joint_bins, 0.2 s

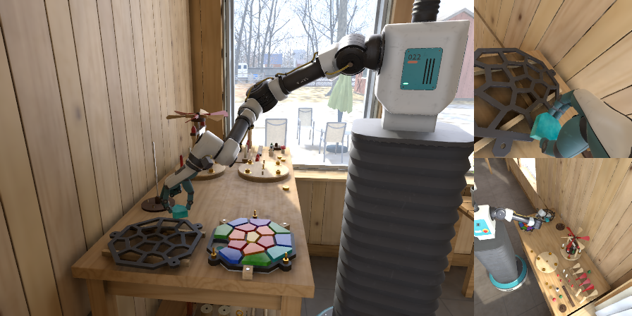R joints -29 65 87 23 -43 78, 310 -649 69, -1 0 -100, 59 -81 -1, 40, tips 15 18 124, 23 73 125, 6 73 125, -10 43 56, -22 42 51. Torso joints 461. Base. Camera 1032 -152 489, -89 -36 -29, -38 93 0

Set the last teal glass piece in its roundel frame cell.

137 125 127 141 139 90 67 128 128 128 128 128 128 128 128 128 128 128 128 128 128 128 128 128 128 128
